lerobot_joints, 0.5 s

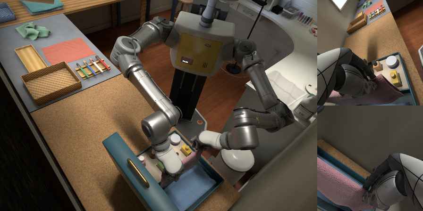R joints 100 34 -92 70 110 -43 -1, 790 17 205, 0 0 -100, 58 81 0, 2, tips 17 40 134, 25 60 134, 7 56 136, -11 47 60. L joints 66 43 -35 92 105 -93 -45, 642 125 204, 0 0 -100, 27 96 0, 2, tips 19 -52 133, 26 -70 135, 7 -71 134, -11 -46 60. Torso joints 642. Base. Camera 1165 -20 1016, -64 -9 -76, -26 96 11
{"right_j1.pos": 100.2, "right_j2.pos": 33.6, "right_j3.pos": -92.2, "right_j4.pos": 70.2, "right_j5.pos": 109.5, "right_j6.pos": -42.8, "right_j7.pos": -1.4, "right_grip.pos": 2, "right_thumb_x.pos": 16.8, "right_thumb_y.pos": 40.1, "right_thumb_z.pos": 134.3, "right_index_x.pos": 25.2, "right_index_y.pos": 60.0, "right_index_z.pos": 134.3, "right_middle_x.pos": 6.7, "right_middle_y.pos": 56.1, "right_middle_z.pos": 135.8, "right_ring_x.pos": -10.6, "right_ring_y.pos": 46.6, "right_ring_z.pos": 60.3, "left_j1.pos": 65.7, "left_j2.pos": 43.4, "left_j3.pos": -35.2, "left_j4.pos": 92.1, "left_j5.pos": 105.1, "left_j6.pos": -92.6, "left_j7.pos": -45.3, "left_grip.pos": 2, "left_thumb_x.pos": 19.0, "left_thumb_y.pos": -52.5, "left_thumb_z.pos": 132.8, "left_index_x.pos": 26.5, "left_index_y.pos": -70.0, "left_index_z.pos": 135.4, "left_middle_x.pos": 6.6, "left_middle_y.pos": -71.4, "left_middle_z.pos": 134.2, "left_ring_x.pos": -10.8, "left_ring_y.pos": -46.2, "left_ring_z.pos": 60.2, "t1.pos": 641.6, "forward.pos": 0.0, "left.pos": 0.0, "turn_left.pos": 0.0}

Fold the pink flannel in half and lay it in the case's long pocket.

{"right_j1.pos": 97.8, "right_j2.pos": 32.9, "right_j3.pos": -93.0, "right_j4.pos": 70.6, "right_j5.pos": 107.3, "right_j6.pos": -40.3, "right_j7.pos": -0.6, "right_grip.pos": 0, "right_thumb_x.pos": 17.8, "right_thumb_y.pos": 51.7, "right_thumb_z.pos": 131.2, "right_index_x.pos": 24.8, "right_index_y.pos": 57.6, "right_index_z.pos": 133.5, "right_middle_x.pos": 6.0, "right_middle_y.pos": 48.0, "right_middle_z.pos": 131.8, "right_ring_x.pos": -10.6, "right_ring_y.pos": 46.7, "right_ring_z.pos": 60.3, "left_j1.pos": 63.0, "left_j2.pos": 42.8, "left_j3.pos": -36.1, "left_j4.pos": 92.6, "left_j5.pos": 103.0, "left_j6.pos": -90.9, "left_j7.pos": -46.8, "left_grip.pos": 0, "left_thumb_x.pos": 19.0, "left_thumb_y.pos": -58.6, "left_thumb_z.pos": 129.7, "left_index_x.pos": 24.8, "left_index_y.pos": -64.2, "left_index_z.pos": 133.9, "left_middle_x.pos": 6.5, "left_middle_y.pos": -70.1, "left_middle_z.pos": 133.8, "left_ring_x.pos": -10.8, "left_ring_y.pos": -46.2, "left_ring_z.pos": 60.2, "t1.pos": 641.5, "forward.pos": 0.0, "left.pos": 0.0, "turn_left.pos": 0.0}
